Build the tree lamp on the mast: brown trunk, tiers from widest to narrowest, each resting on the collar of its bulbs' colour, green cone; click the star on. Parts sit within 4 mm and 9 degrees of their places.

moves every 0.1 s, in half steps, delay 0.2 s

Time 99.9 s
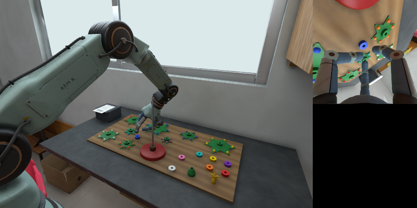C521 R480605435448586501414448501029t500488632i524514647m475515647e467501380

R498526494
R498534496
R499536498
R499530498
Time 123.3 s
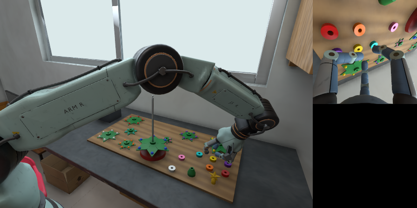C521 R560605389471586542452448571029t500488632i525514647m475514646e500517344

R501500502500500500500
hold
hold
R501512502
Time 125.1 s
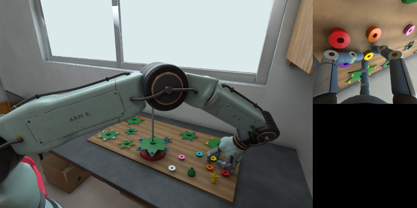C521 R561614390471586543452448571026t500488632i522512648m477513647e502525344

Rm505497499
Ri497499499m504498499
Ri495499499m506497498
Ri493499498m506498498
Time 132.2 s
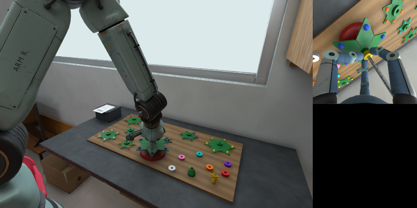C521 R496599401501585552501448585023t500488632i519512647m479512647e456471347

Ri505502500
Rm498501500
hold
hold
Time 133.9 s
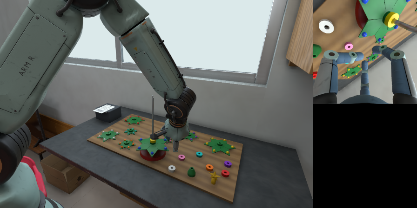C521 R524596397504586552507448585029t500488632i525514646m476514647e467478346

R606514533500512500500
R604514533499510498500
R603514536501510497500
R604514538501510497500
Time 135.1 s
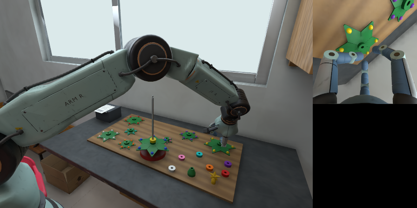C521 R573603414512586550521448583029t500488632i525514646m476514647e493511354

hold
R501514502
R501526502500498500500
R501534502
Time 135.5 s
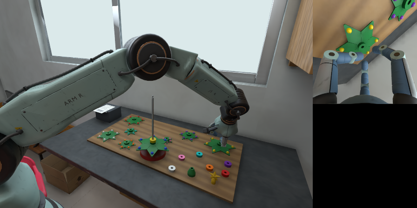C521 R573603414513586550521449583029t500488632i525514646m476514647e493511354

R500534500
R500530500
R500522500
hold
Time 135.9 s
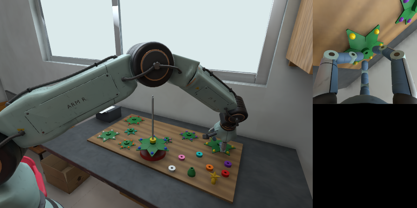C521 R573611414512586550520449583029t500488632i525514646m476514647e495515355

hold
R500500500
hold
Ri497499501m503499501
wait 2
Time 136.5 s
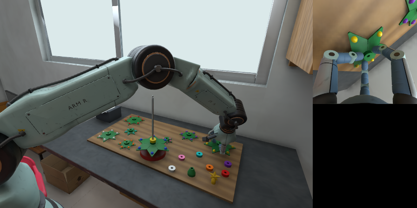C521 R573612414512586550520449583029t500488632i525514646m476514647e495516355

Ri497498500m503498500
Ri497498500m504498500
Ri496498500m504498500
Ri496498499m504498499
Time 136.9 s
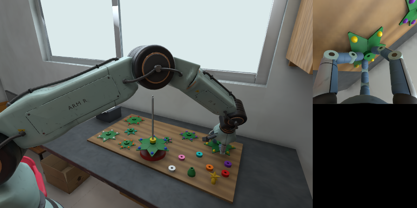C521 R573612414512586550520449583024t500488632i521512647m480512647e495516355

Ri496497499m504497499
Ri495497499m506497498
Rm506497498
Ri494498498m506498497
Ri493498498m507498498
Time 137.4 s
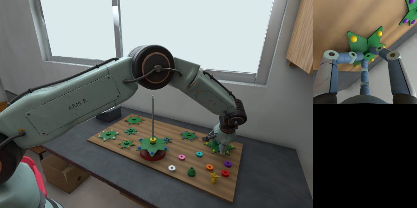C521 R573612414512586550520449583020t500488632i519510647m482510647e495516355

Ri493499498m507500498
Ri492500498m508501498
R500504500
R500506500
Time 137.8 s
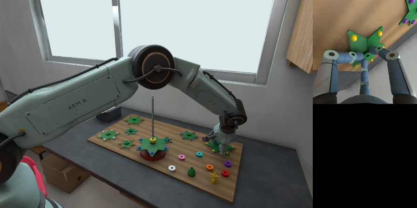C521 R573612414512586550520449583019t500488632i519510648m482509647e495516355

Ri495499499
Rm506499498
R501498502
R501492502
R498480501
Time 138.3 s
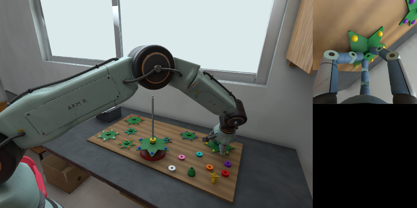C521 R573612414512586550520449583020t500488632i519511648m482510647e495516355

R496464500
R490446498
R483432496
R471418498500498500500
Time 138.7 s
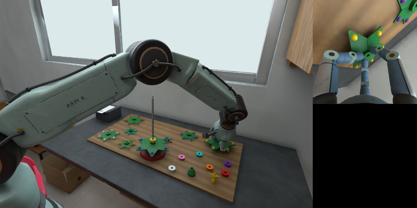C521 R572605414512586550520449583020t500488632i519511648m482510647e493511354

R459412496501496502500
R449412494501496502500
R442416492500496500500
R436420493500496500500
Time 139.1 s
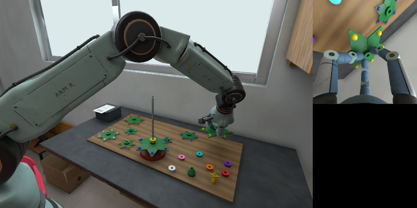C521 R564586413511586551519448583020t500488632i519511648m482510647e484496352

R433424492501494502500
R431428491501494502500
R428430490500494500500
R424432490500494500500
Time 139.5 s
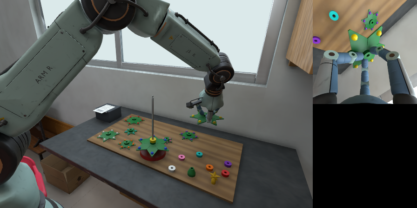C521 R550570411510585551516448584020t500488632i519511648m482510647e470481348

R422434490501492502500
R420440491499492503500
R417440490499492503500
R415444489500490500500
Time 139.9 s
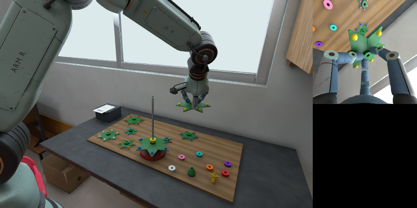C521 R533556409508585552512447584020t500488632i519511648m482510647e455469343

R414450487500490500500
R412458484501490502500
R411466482501488502500
R420482480501488502500
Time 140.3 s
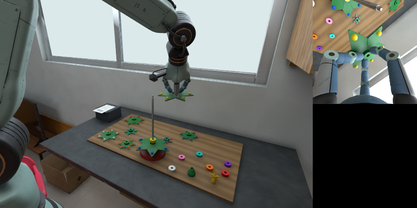C521 R513545406504585553506447585020t500488632i519511648m482510647e438462336

R431496482501490502500
R451508487498492501500
R469510489498494501500
R486506493
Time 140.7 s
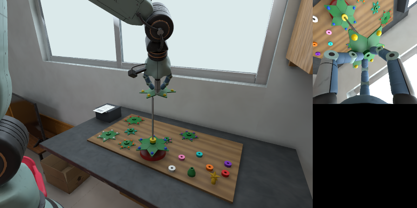C521 R498543402500585553500447585020t500488632i519511648m482510647e427459331

R497502497
hold
hold
hold
R500504500500500504500
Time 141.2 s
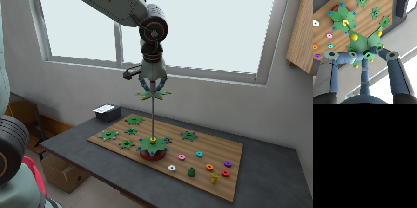C521 R496544402499585553499447585020t500488632i519511648m482510647e426459330

R502510499499500507500
R502512499
R502510499
R500510500
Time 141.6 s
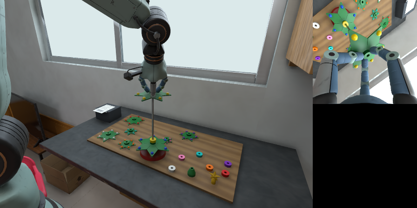C521 R497546402497585552501448585020t500488632i519511648m482510647e428459331

R500512500
R500512500
R500510500
R500510500
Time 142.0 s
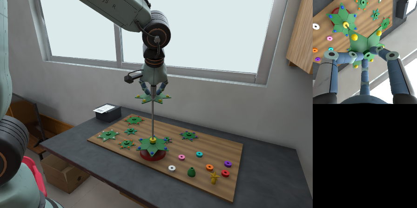C521 R497548402497585552501448585020t500488632i519511648m482510647e428459332

R500510500
R500506500
R500502500
hold
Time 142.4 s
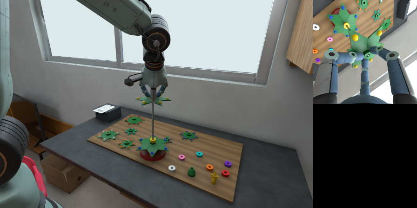C521 R497550401497585552501448585020t500488632i520511648m483510647e429460332

hold
R500520500
R500542500
R500568500
